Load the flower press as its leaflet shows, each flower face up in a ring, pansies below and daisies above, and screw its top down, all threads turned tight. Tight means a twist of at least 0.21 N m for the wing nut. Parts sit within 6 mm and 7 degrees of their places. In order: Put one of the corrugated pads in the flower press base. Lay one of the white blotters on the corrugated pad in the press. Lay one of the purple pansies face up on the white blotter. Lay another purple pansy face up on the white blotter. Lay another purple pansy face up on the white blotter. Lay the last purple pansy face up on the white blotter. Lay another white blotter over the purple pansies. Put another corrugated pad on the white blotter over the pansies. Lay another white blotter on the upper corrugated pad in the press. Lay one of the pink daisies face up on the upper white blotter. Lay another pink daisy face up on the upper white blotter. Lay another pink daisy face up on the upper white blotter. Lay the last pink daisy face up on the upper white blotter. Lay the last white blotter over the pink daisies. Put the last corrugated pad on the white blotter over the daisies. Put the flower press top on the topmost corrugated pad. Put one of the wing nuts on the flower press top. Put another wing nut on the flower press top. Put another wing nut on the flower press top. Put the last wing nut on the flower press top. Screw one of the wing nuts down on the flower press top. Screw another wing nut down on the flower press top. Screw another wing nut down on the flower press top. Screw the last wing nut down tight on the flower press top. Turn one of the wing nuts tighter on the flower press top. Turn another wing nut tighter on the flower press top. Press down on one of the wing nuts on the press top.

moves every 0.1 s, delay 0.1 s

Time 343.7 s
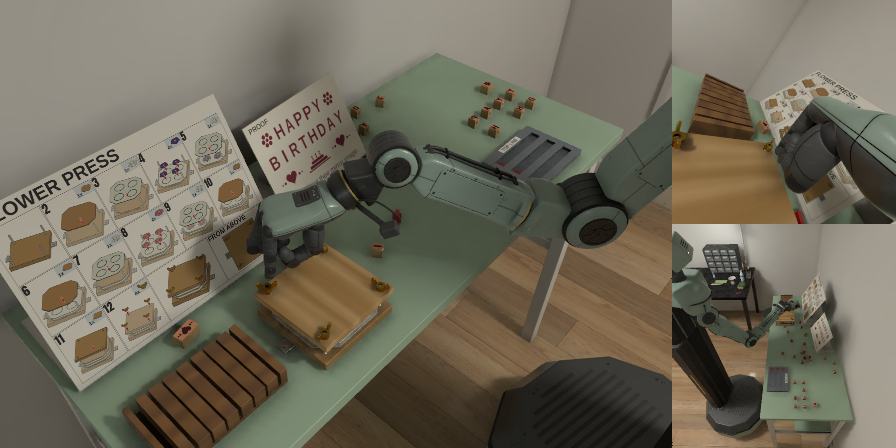C544 R473687412464593490410463478000t528553596i523558649m508553589r487548580e602672430

R510502494
R509500490
R505500486
R498499484
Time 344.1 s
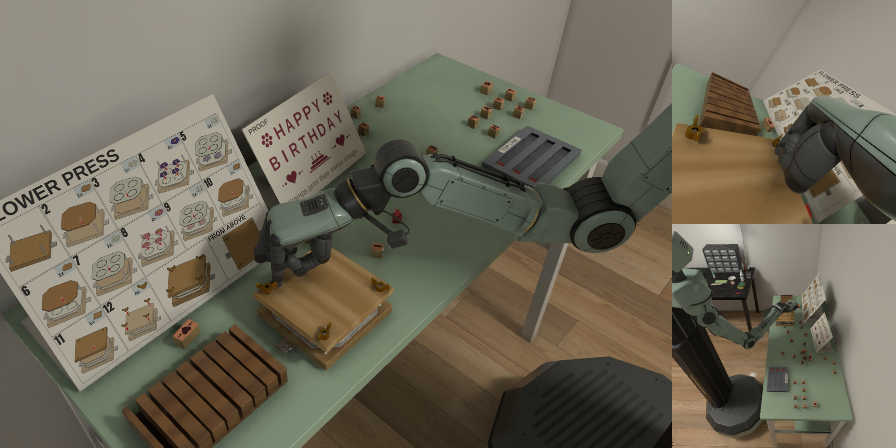C544 R476688409464593490410463478000t528553596i523558649m508553589r487548580e605674429

R493500484
R488499487
R485499493i500502501
R485499500
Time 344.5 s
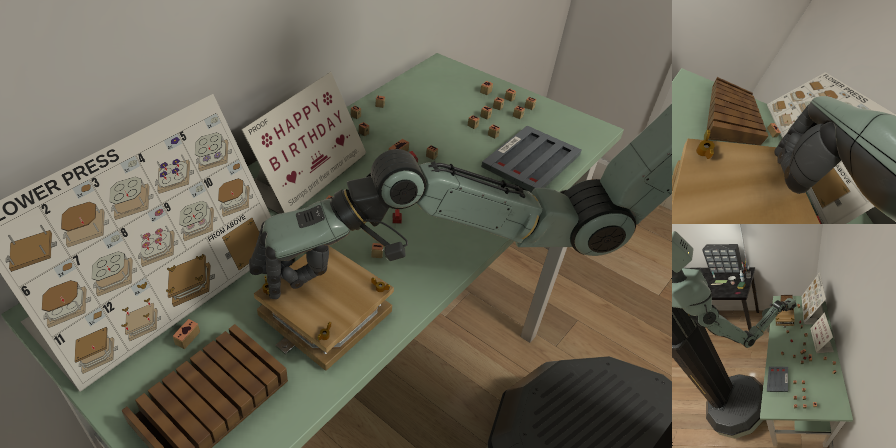C544 R473688403464593490410463478000t528553596i524555648m508553589r487548580e601671427

R487500506i499504501
R492500511i499503501
R496499514
R501500516i499503501
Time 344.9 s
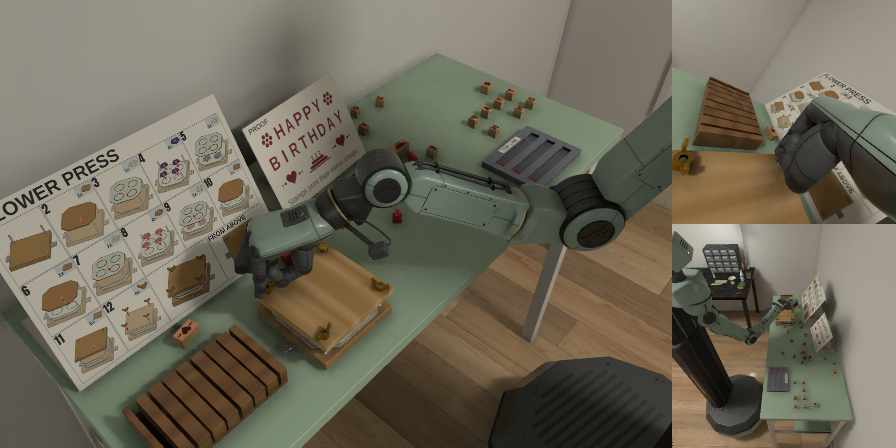C544 R469688405464593490410463478000t528553596i523557649m508553589r487548580e598670428

R506501517
R511501514
R515500509i500498499
R516500502i500497499
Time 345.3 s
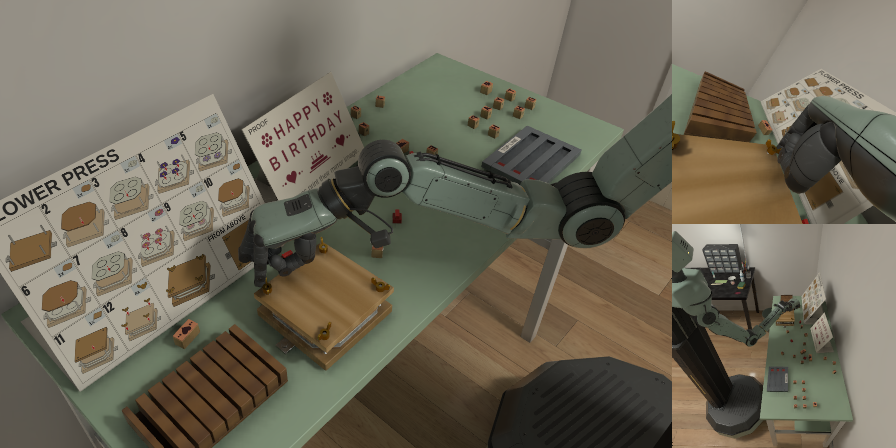C544 R471688411464593490410462478000t528553596i522562650m508553589r487548580e601672430

R514500495
R510500489i501492498
R506500486
R499500482i501496499
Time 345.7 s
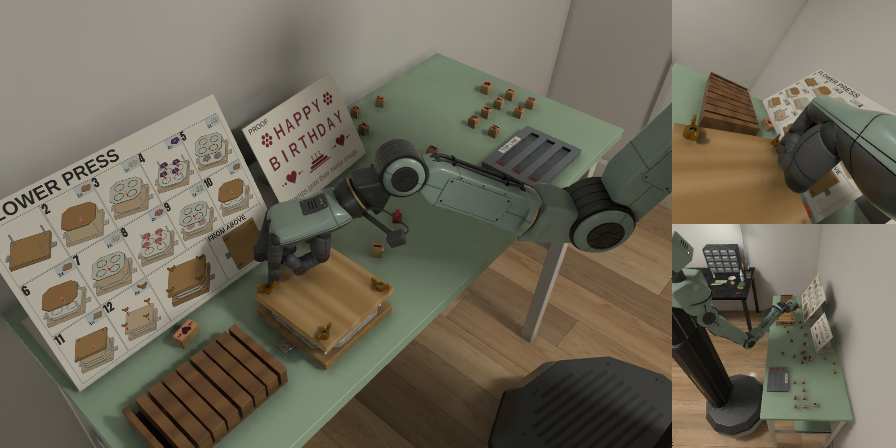C544 R476688409464593490410462479000t528553596i523559649m508553589r487548580e605674429

R493500483i500499500
R488500487
R486499492
R486499499
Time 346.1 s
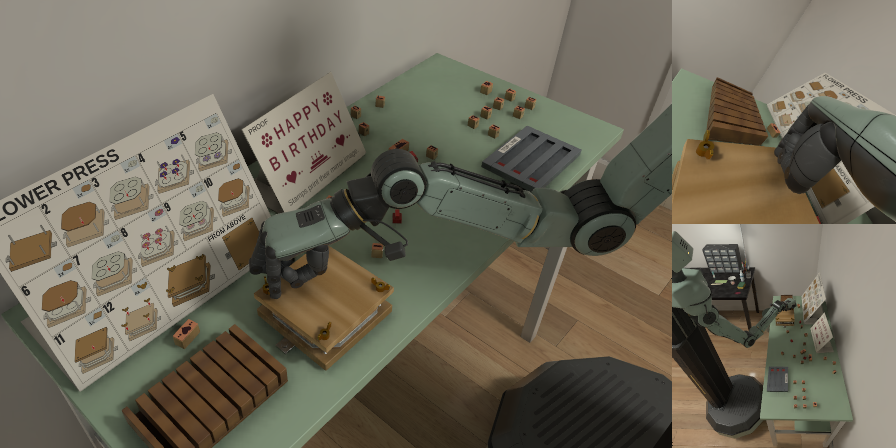C544 R474688403464593490410463478000t528553596i524554648m508553589r487548580e602672427

R487499506
R491500511
R495500515i499504501
R500500517i499503501
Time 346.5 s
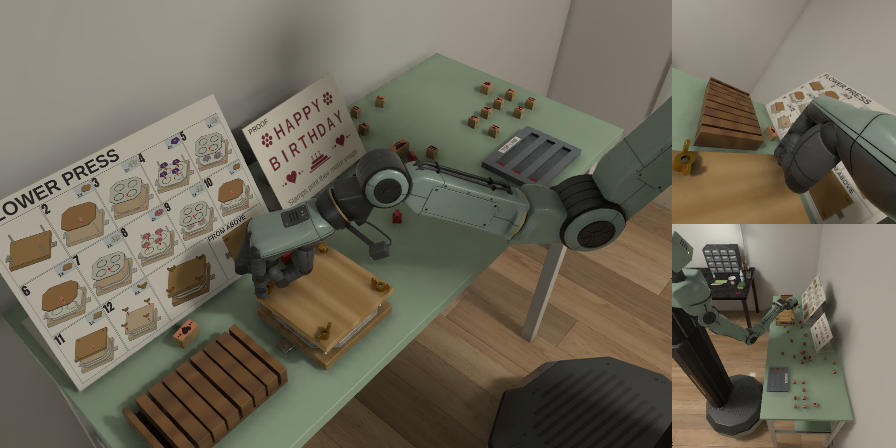C544 R469688404464593490410463478000t528553596i524554648m508553589r487548580e598670427

R506500518
R511501514i500501500
R515501509
R516500502i500499500
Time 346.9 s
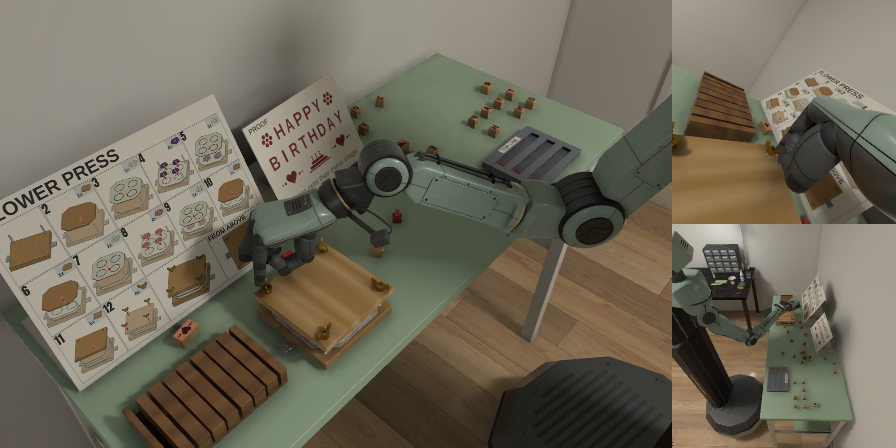C544 R471688410464593490410462478000t528553596i523561650m508553589r487548580e600671430

R514500496
R510500490
R506500486
R500500482i501496499
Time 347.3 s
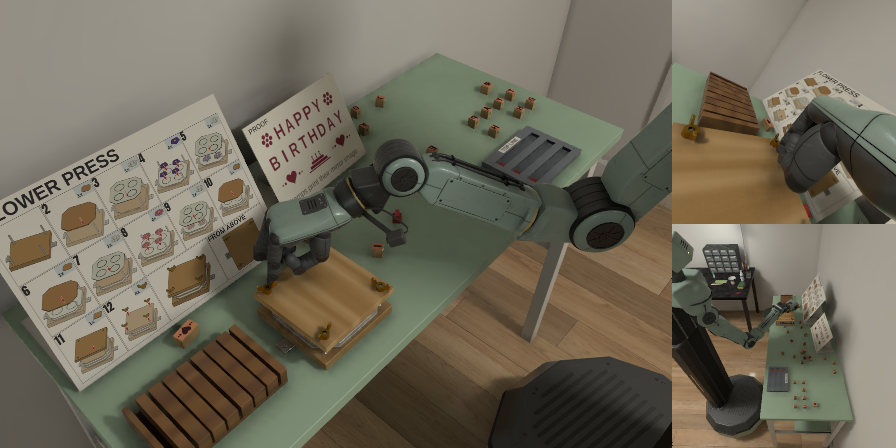C544 R476688410464593491410462479000t528553596i522562650m508553589r487548580e605674429

R494500480i501495498
R489500484
R486499491
R486500499i500500501
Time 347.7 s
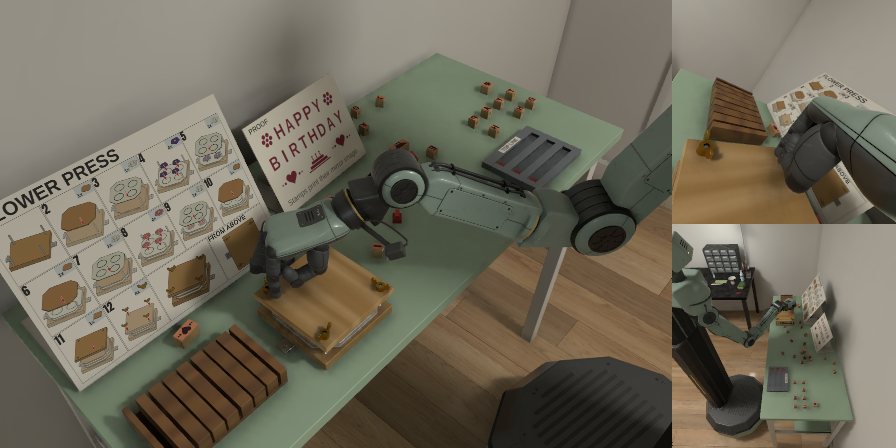C544 R474688403464593490410463478000t528553596i524553647m508553589r487548580e603672427

R486499506
R490500511i499502501
R495500514i499504501
R501500516i499504501
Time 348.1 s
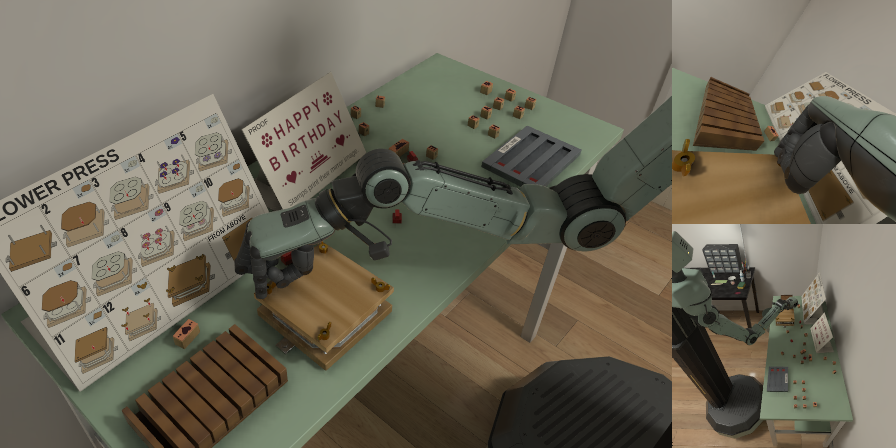C544 R469688405464593490410463478000t528553597i523555648m508553589r487548580e598670428

R506500518
R511501515i499502500
R515501510
R516501503
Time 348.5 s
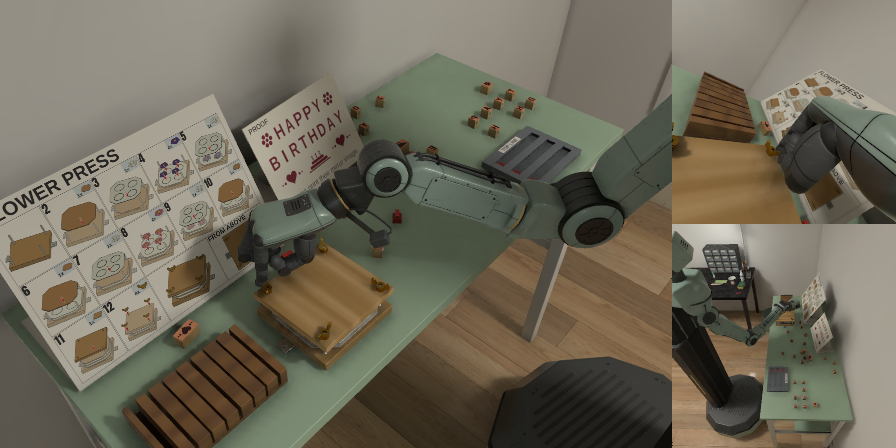C544 R470688410464593490410462478000t528553596i523559649m508553589r487548580e600671430

R515501496
R511500490
R506500486
R499499483
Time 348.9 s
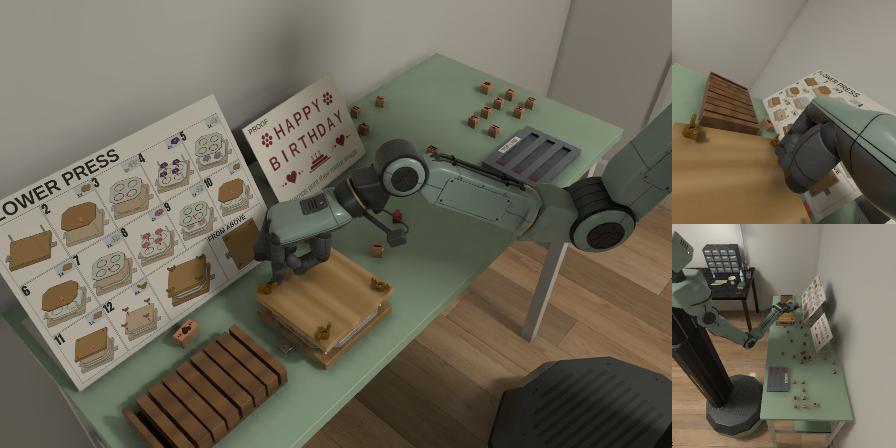C544 R476688410464593490410462478000t528553596i523558649m508553589r487548580e605674430

R494500483i499503501
R489500486
R487499491
R491499496
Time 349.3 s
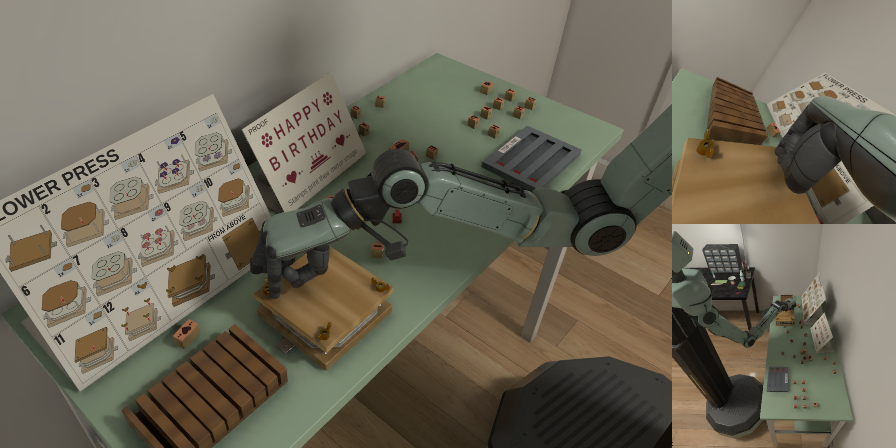C544 R474688403464593490410463478000t528553596i523556649m508553589r487548580e601672427

Ri499504501
Ri500502500
hold
R500500501
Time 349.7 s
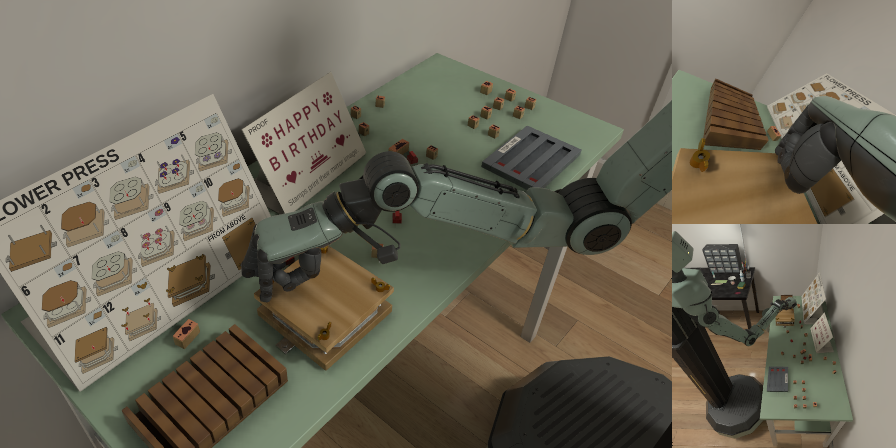C544 R472688402464593490410463478000t528553596i523558649m508553589r487548580e601671426

Ri500501501
R500500501
R500500502i500501500
hold
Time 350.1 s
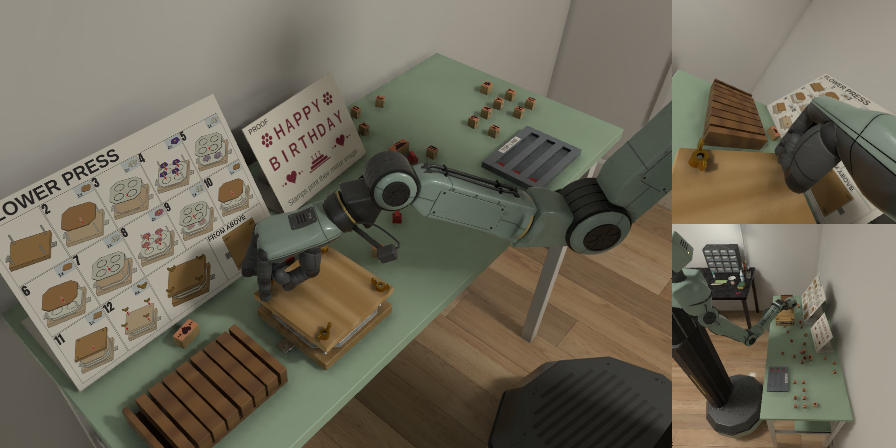C544 R472688402464593490410463478000t528553596i524558649m508553589r487548580e601671427

Ri499502501
Ri499503501
Ri499502501
R499500501i500498499
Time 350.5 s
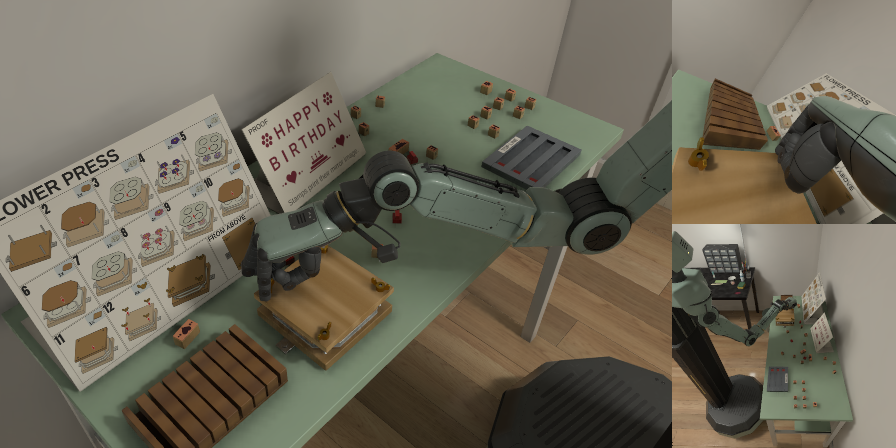C544 R472688402464593490410463478000t528553596i523559649m508553589r487548580e601671427

R494500503i499500500
R490500506i500497499
R491501511i500498499
R494500514i499500500
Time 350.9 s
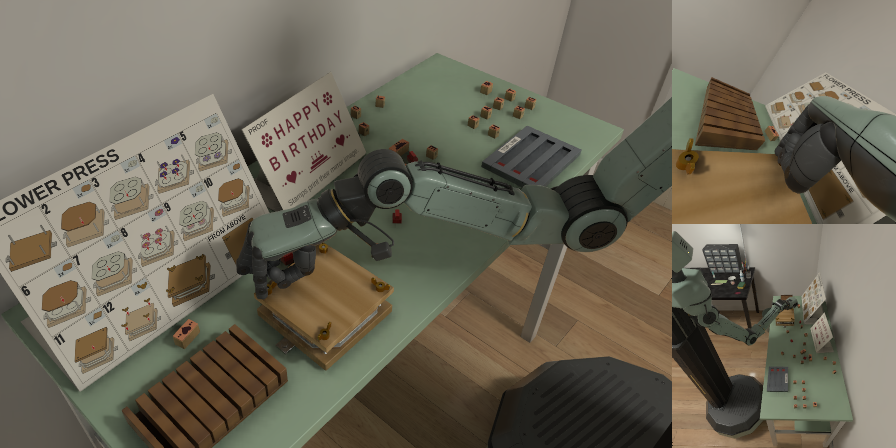C544 R469688404464593490410463478000t528553596i523556648m508553589r487548580e598670427

R499500517i499500500
R505500518i500498499
R510500515i500499499
R514500509i500498499
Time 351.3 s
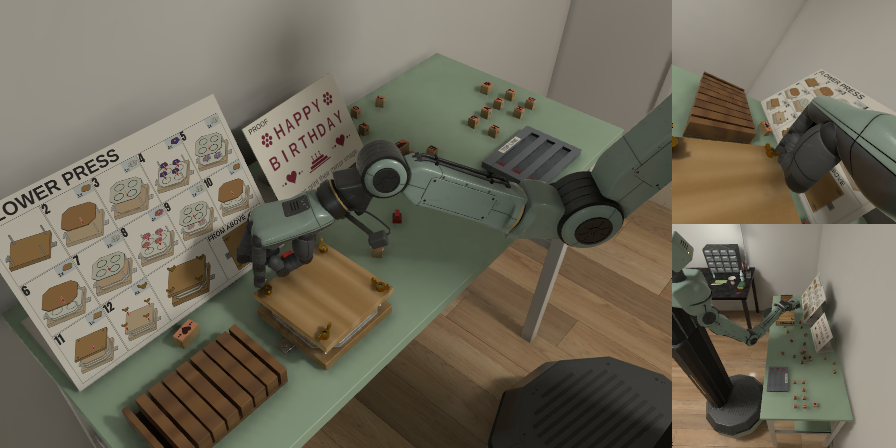C544 R470688410464593490410463478000t528553596i523559649m508553589r487548580e599670429

R515500502i499501500
R514500497i499503501
R511500491i500495498
R507500486i501493498
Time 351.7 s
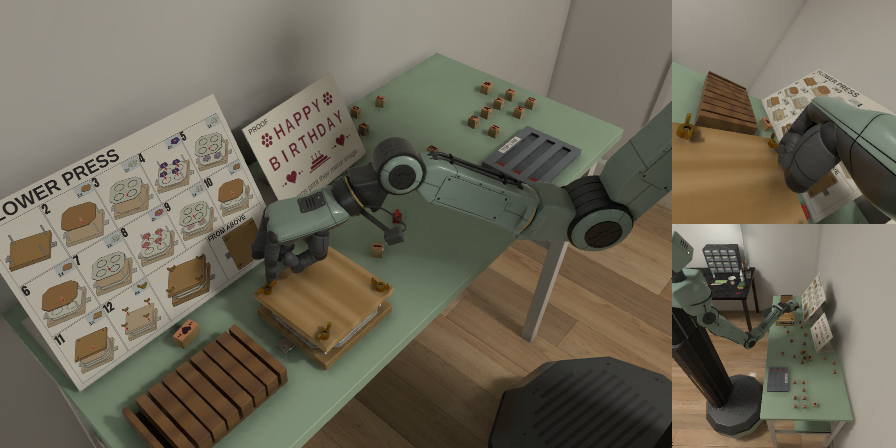C544 R475688411464593490410462478000t528553596i522564650m508553589r487548580e604673430

R501500483i501491497
R495500483i501494498
R489500486
R486499490i500498499
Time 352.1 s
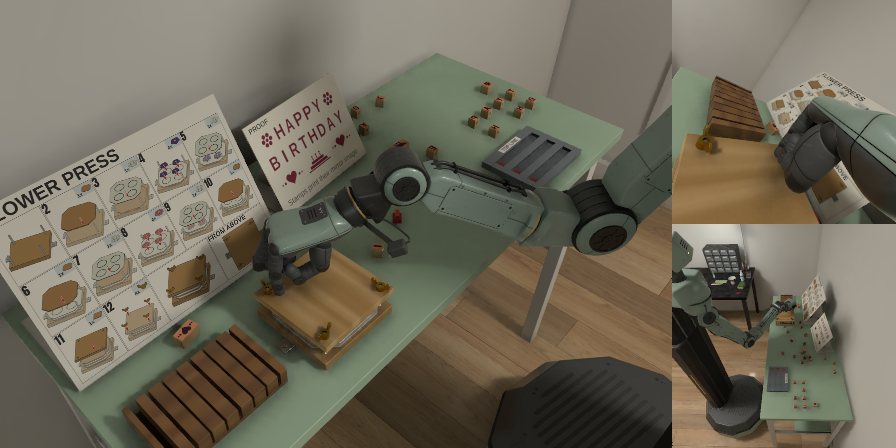C544 R475688404464593490410463478000t528553596i524552647m508553589r487548580e604673428

R486499496
R486499504
R489500510
R493500513
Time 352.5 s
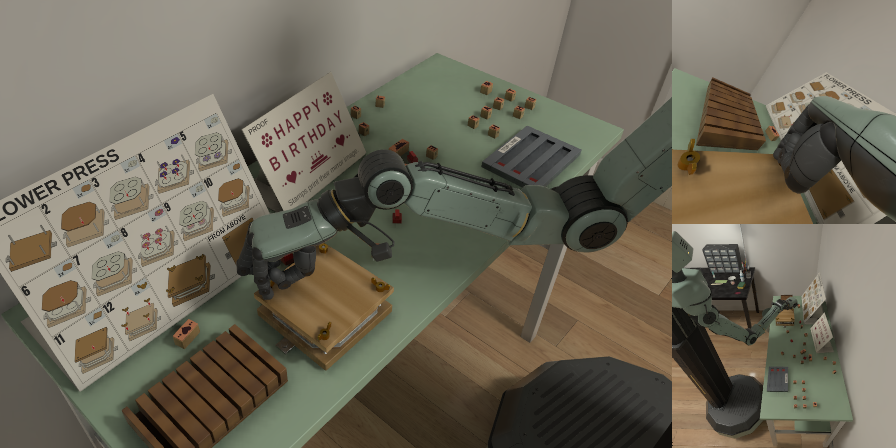C544 R470688403464593490410463478000t528553596i525548644m508553589r487548580e599670427

R496500512
hold
R500504506
hold
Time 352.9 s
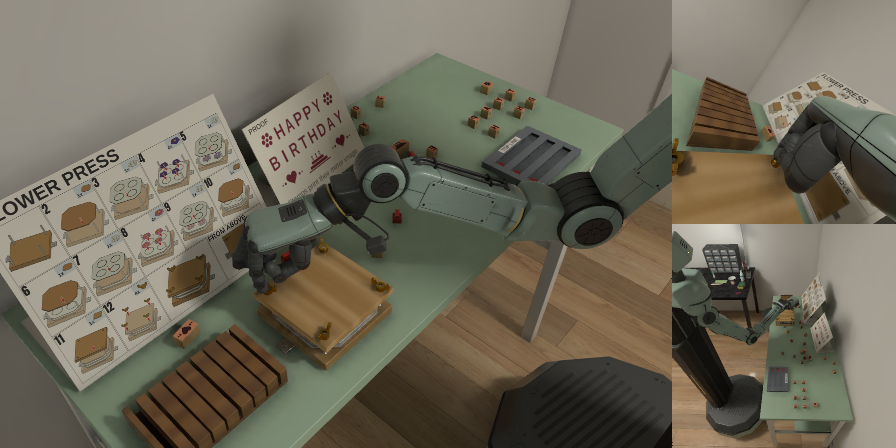C544 R468687406464593490410462478000t528553596i525550645m508553589r487548580e597669428

hold
R500504505
R501504507
R502504509i500501500
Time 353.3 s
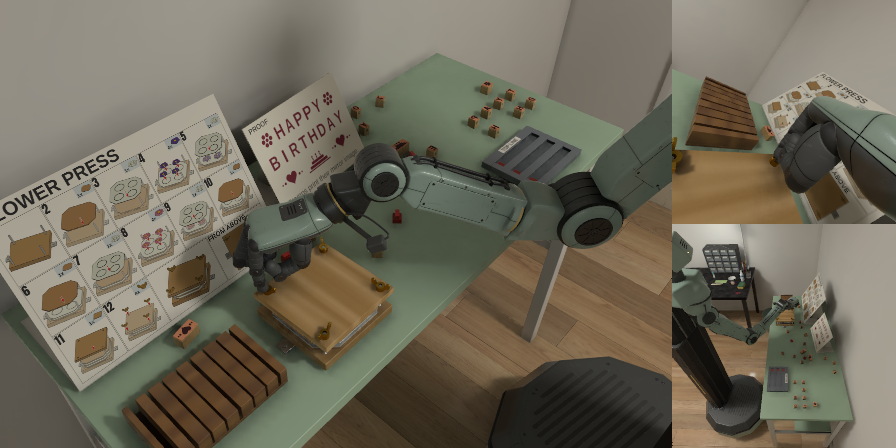C544 R468687406464593490410462478000t528553596i525550645m508553589r487548580e597669428

R502504510
R502504510
R503504511i500501501
R503504512
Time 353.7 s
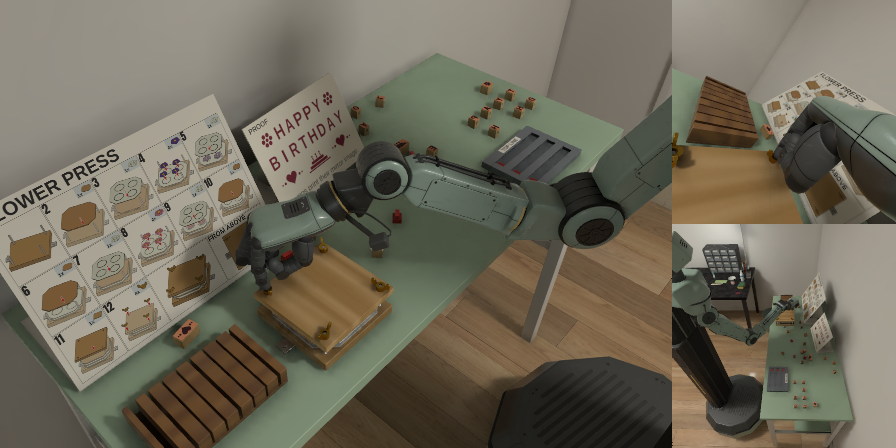C544 R469687407464593489410462478000t528553596i525551645m508553589r487548580e598670429

R503504513i500498499
R504505513i500496498
R499500502500500500500i500494497 B500500500
R497500502i500494498
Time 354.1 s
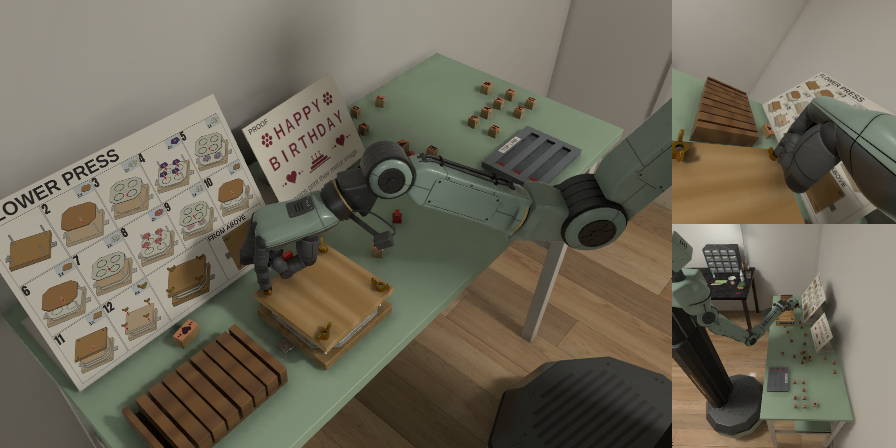C544 R471687407463592489410462478000t528553596i524555647m508553589r487548580e600671429

Ri501494497
Ri501494497
hold
R501501503
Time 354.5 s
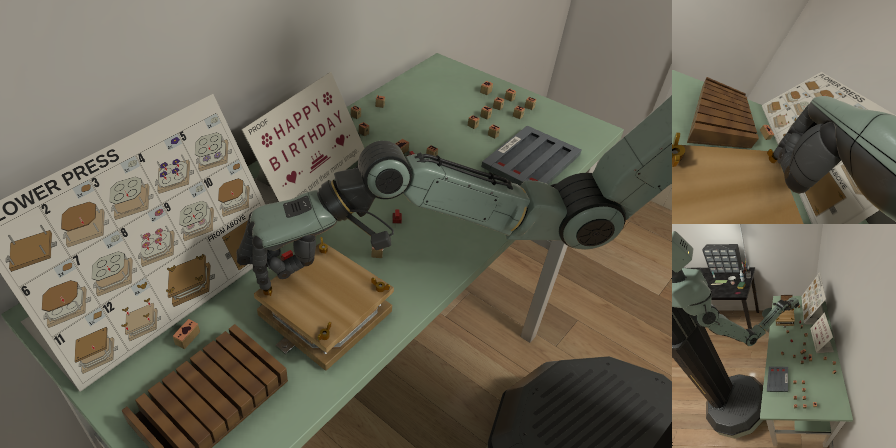C544 R470687407463592489410462478000t528553596i524551646m508553589r487548580e599670429

Ri501493497
R500499502
R499497501
R500491501i501493497
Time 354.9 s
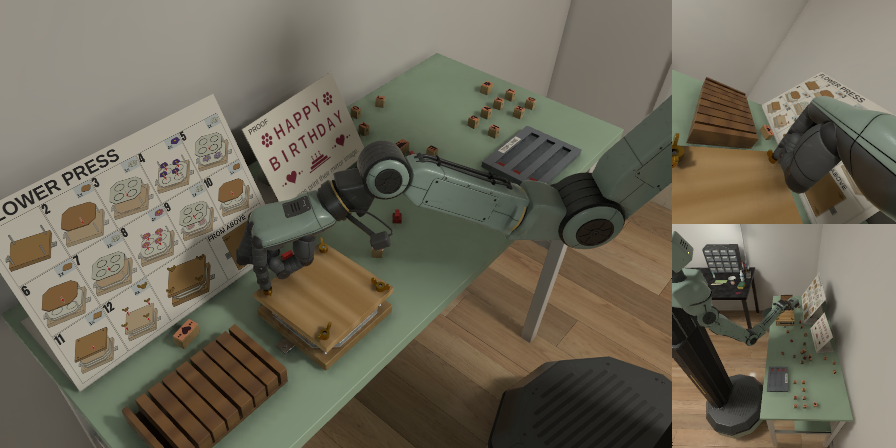C544 R469686407463592489410462478000t528553596i525549645m508553589r487548580e598670429

R501488501
R501491500i499505502
R500496500i499507503
Ri498508503
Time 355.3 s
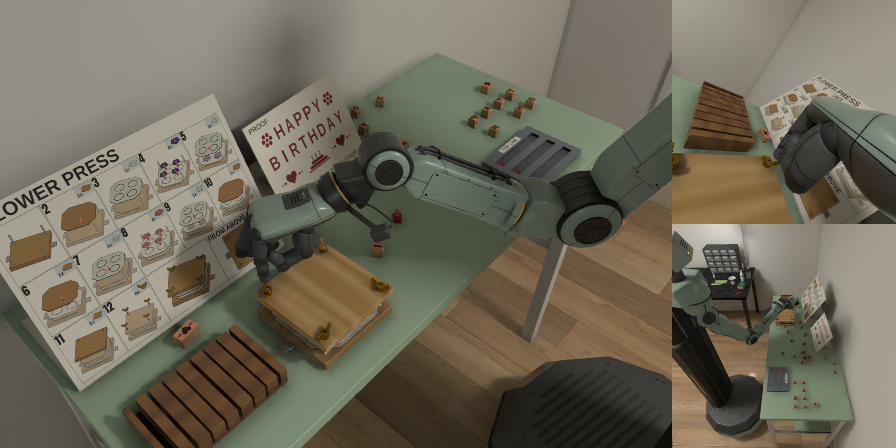C544 R469682407463592489410462478000t528553596i524552647m508553589r487548580e597669429

Ri499506502
hold
Ri500501500
Ri500498500
hold
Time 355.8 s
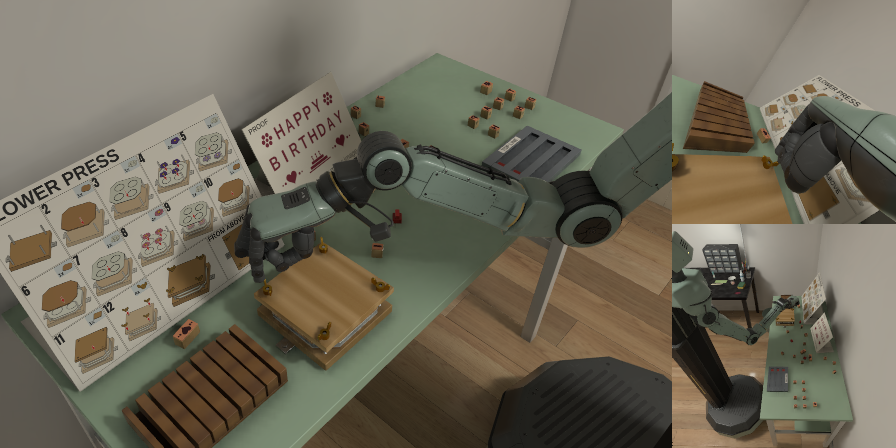C544 R469682407464592489410462478000t528553596i523557648m508553589r487548580e597669429

R501500500500502500500
R503500499500508500500i500501501
R505500497500514499500i500501500
R507500497500517499500i500501500
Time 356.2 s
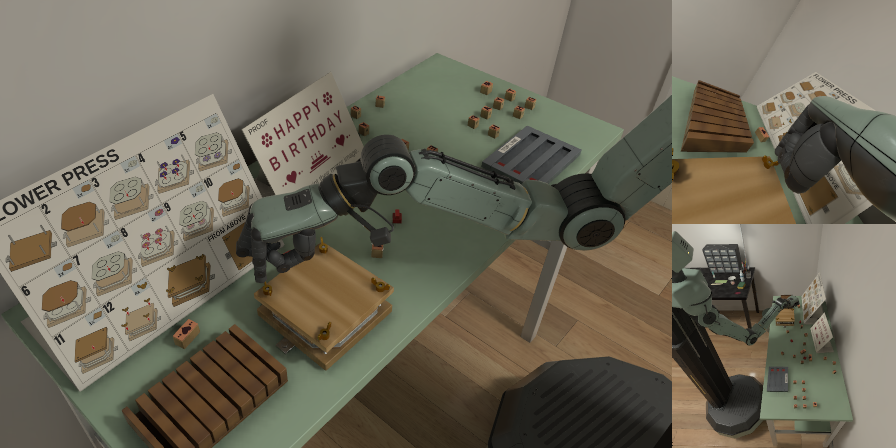C544 R470683407463593492409462485000t528553596i523557649m508553589r487548580e598670428

R506499497500517500500
R506500498500517500500i500502501
R506500498501517500500
R505500497501516500500
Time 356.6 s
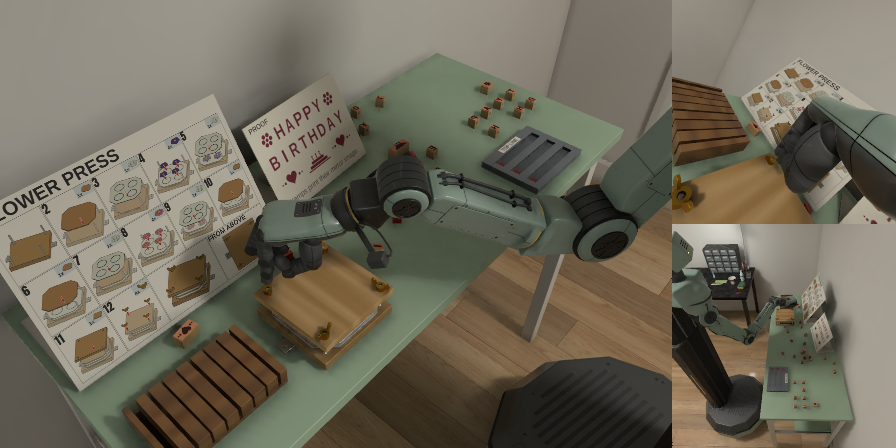C544 R473683406463593501408463510000t528553597i524557649m508553589r487548580e602671423

R505501497501516499500i499500500
R505500497500517499500
R505500497500517499500
R506500497501517499500
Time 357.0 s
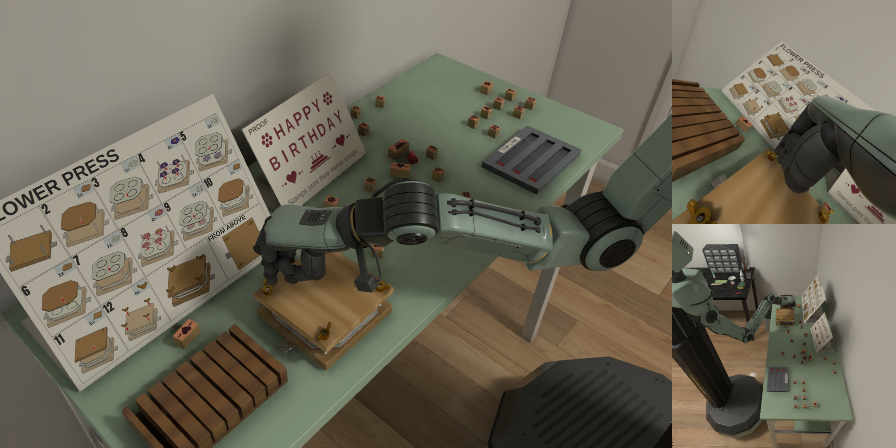C544 R476683405465593511414464535000t528553596i523558649m508553589r487548580e601670416

R505500498501516500500
R505500497501516500500
R504502497500515499500
R502506499
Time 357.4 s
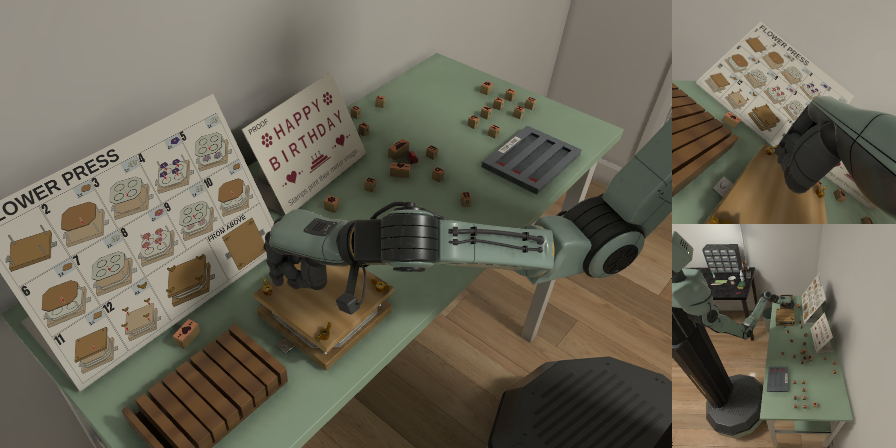C544 R478683405469593519425464555000t528553596i523558649m508553589r487548580e598667410

R501511500
R500511500
R499508499
R497504497
